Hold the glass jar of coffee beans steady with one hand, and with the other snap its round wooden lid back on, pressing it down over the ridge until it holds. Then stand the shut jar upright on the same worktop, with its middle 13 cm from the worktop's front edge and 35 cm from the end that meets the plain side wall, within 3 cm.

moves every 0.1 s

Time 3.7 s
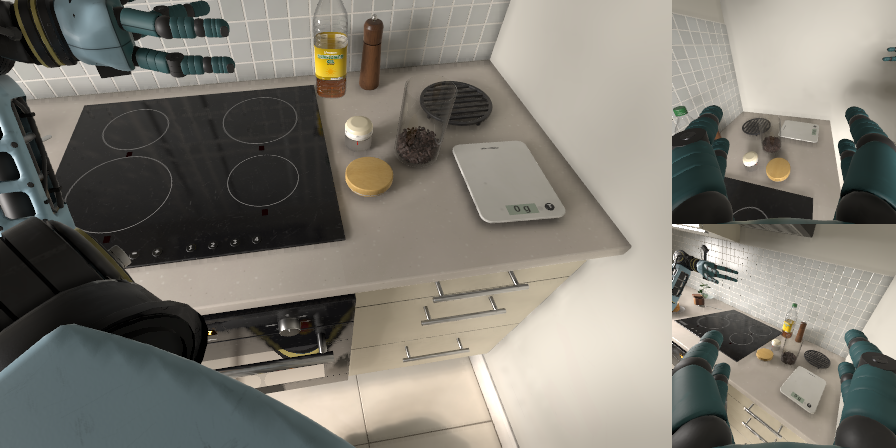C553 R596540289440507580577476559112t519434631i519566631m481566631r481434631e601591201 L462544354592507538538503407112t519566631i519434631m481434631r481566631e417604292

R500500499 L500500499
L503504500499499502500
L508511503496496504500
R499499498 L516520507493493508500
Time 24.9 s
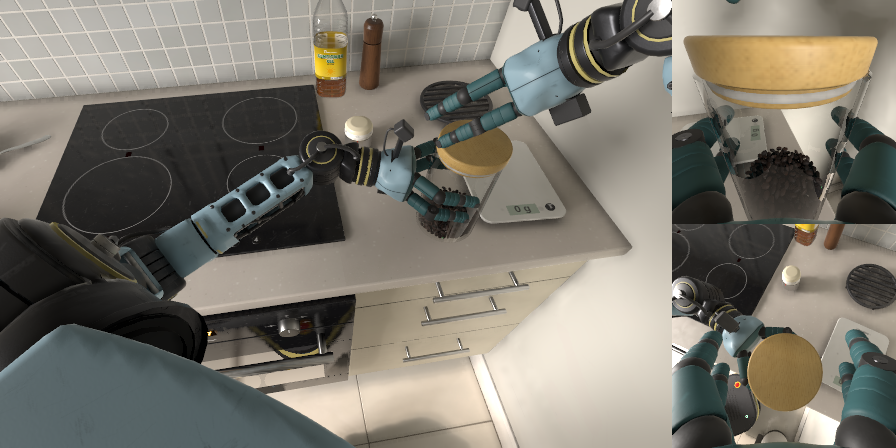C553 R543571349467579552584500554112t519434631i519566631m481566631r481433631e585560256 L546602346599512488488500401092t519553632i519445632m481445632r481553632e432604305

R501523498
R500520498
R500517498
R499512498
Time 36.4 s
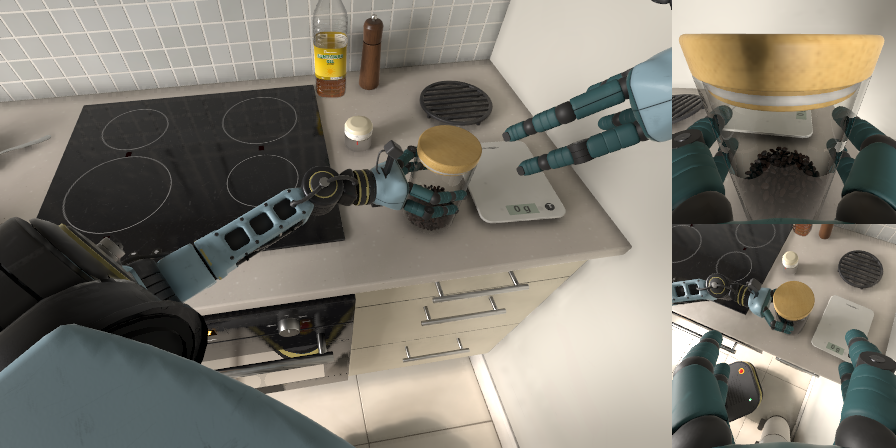C553 R558559327467579552585500553112t519434631i519566631m481566631r481434631e599562242 L544616361597512523523501403096t518554631i519442631m481442631r481554631e432608299

Lt500504500i500497500m500497500r500504500
Lt500511500i500494500m500494500r500511500
L499499499t500512499i500493500m500493500r500512499
R500500498 Lt500508500i500494500m500494500r500508500
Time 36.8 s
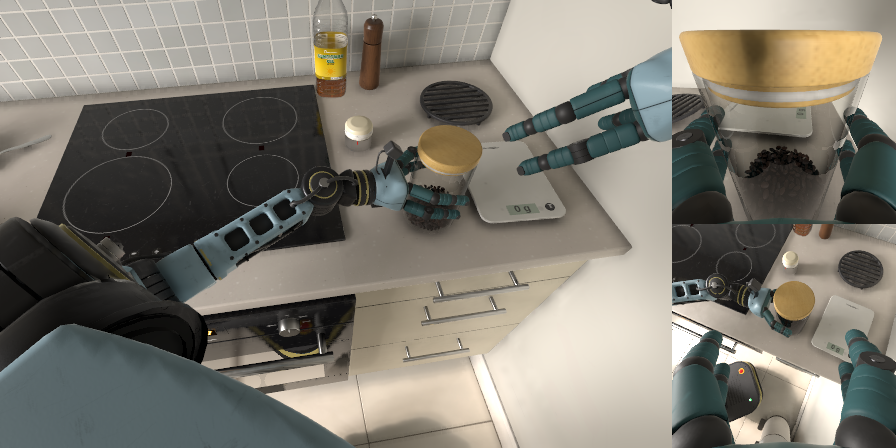C553 R558559327467579552585500553112t519434631i519566631m481566631r481434631e599562242 L544616361597512523523500403112t518566631i519435631m481435631r481565631e432608299

Lt500502500i500498500m500497500r500503500
L494498497
L483497495t500499500r500499500
L468495491499500500500m500501500
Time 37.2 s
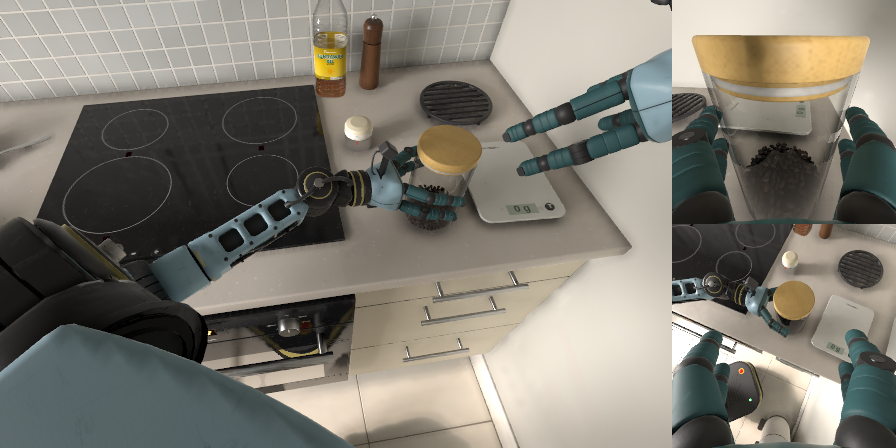C553 R558559327467579552585501553112t519434631i519566631m481566631r481434631e599563242 L540615360597512523523500403112t518566631i519434631m481433631r481566631e430607298

L454492488
L447489486499500501500
L446484486499500503500
L453482487499500504500
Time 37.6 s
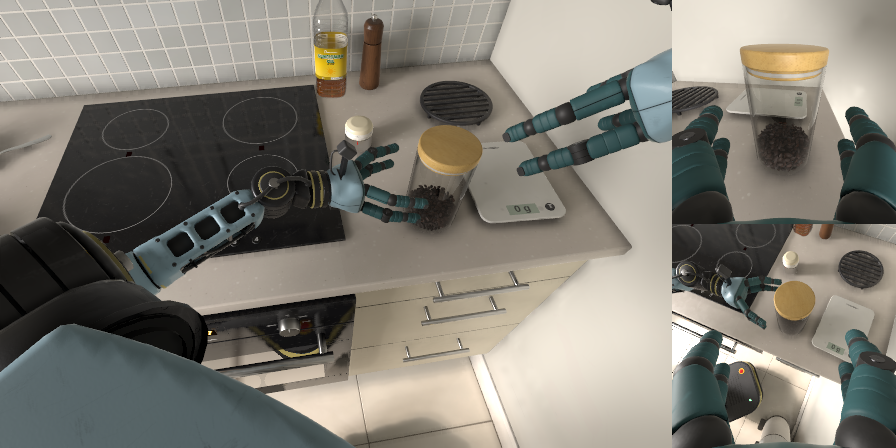C553 R558559327467579552585500553112t519434631i519566631m481566631r481434631e599563242 L523612356596515523524499403112t518566631i519434631m481434631r481566631e416603292

L463482489499500505500
L476486492
hold
hold
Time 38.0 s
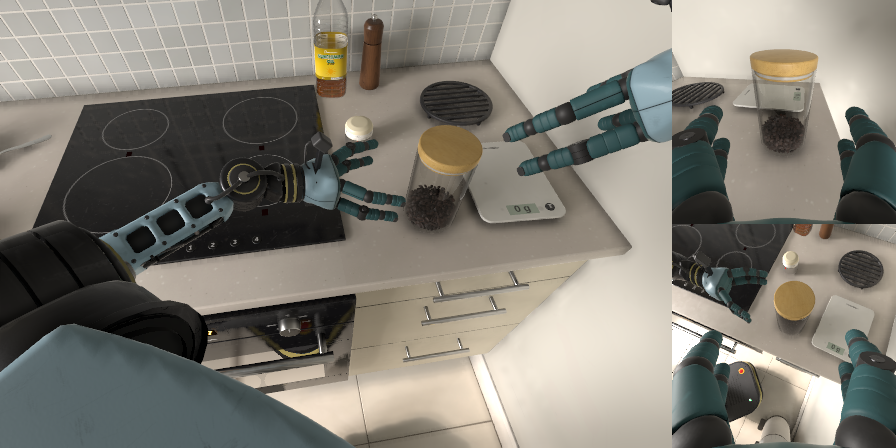C553 R558559327467579552585500553112t519434631i519566631m481566631r481434631e599563242 L515608354595519523524500403112t518566631i519434631m481434631r481566631e406596290

hold
hold
hold
hold
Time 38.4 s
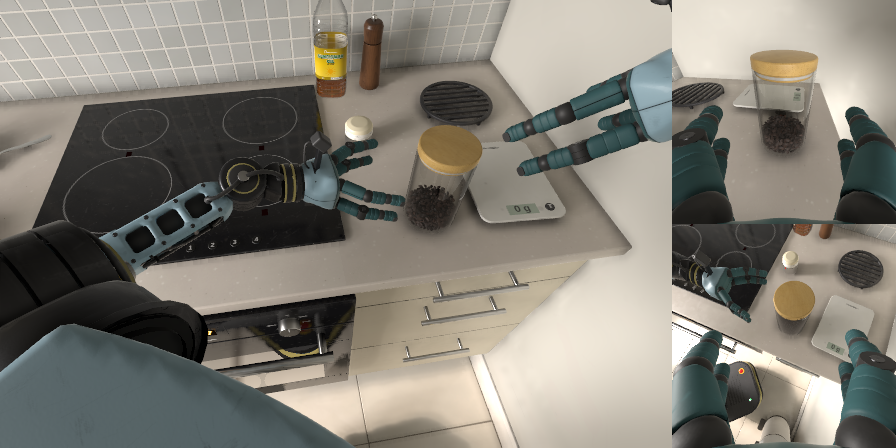C553 R558559327467579552585500553112t519434631i519566631m481566631r481434631e599563242 L515608354595519523524500403112t518566631i519434631m481434631r481566631e406596290

hold
hold
hold
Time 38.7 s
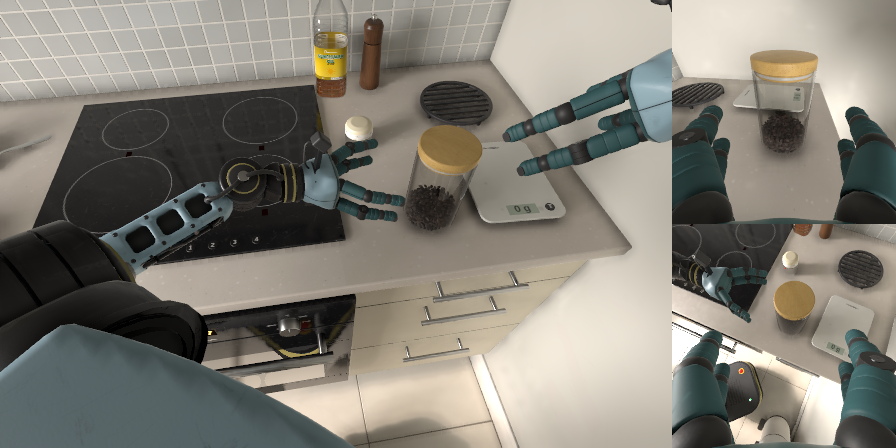C553 R558559327467579552585500553112t519434631i519566631m481566631r481434631e599563242 L515608354595519523524500403112t518566631i519434631m481434631r481566631e406596290

hold
hold
hold
hold
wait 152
done
